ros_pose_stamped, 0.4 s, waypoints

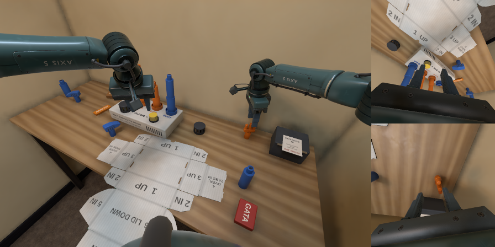R 575 -354 123, -3 -12 -99, 98 -19 -1, 48. L 559 73 240, 37 -1 -93, 2 100 0, 39. Base. Head -8 41. Camera 113 -12 541, 75 -11 -66, -14 -99 0
right_pose: {position: {x: 0.5750, y: -0.3544, z: 0.1234}, orientation: {x: 0.769, y: 0.636, z: -0.049, w: 0.036}}
right_gripper: {position: 0.0482}
left_pose: {position: {x: 0.5586, y: 0.0731, z: 0.2396}, orientation: {x: 0.010, y: 0.982, z: -0.001, w: 0.189}}
left_gripper: {position: 0.0394}
base: {forward: 0.0000, left: 0.0000, turn_left: 0.000}
head: {pan: -0.141, tilt: 0.714}

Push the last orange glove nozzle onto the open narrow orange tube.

right_pose: {position: {x: 0.5875, y: -0.3689, z: 0.1164}, orientation: {x: 0.783, y: 0.620, z: -0.039, w: 0.032}}
left_pose: {position: {x: 0.5585, y: 0.0732, z: 0.2397}, orientation: {x: 0.011, y: 0.983, z: -0.002, w: 0.185}}
base: {forward: -0.0004, left: 0.0003, turn_left: 0.000}
